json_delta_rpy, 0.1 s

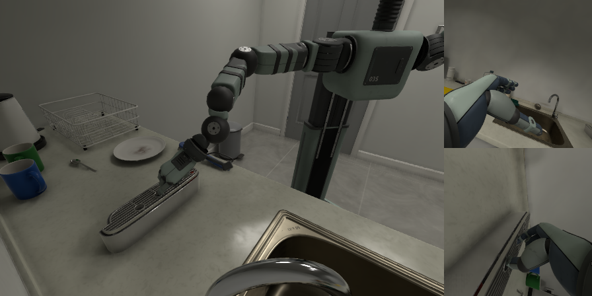R 363 -756 69, -32 -42 -85, 73 -68 6, 19, tips 13 18 104, 13 61 105, 5 38 53, -8 37 47. L 458 51 338, 3 -97 -25, -93 6 -35, 81, tips 13 10 103, 18 -89 104, 3 -89 105, -11 -90 102. Camera 807 -674 436, -86 12 -50, 14 99 0

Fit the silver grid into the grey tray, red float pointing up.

{"right": {"position": {"x": -0.4, "y": -1.7, "z": 0.2}, "rotation": {"roll": 0.1, "pitch": 0.5, "yaw": 0.0}, "grip": 0.05}}
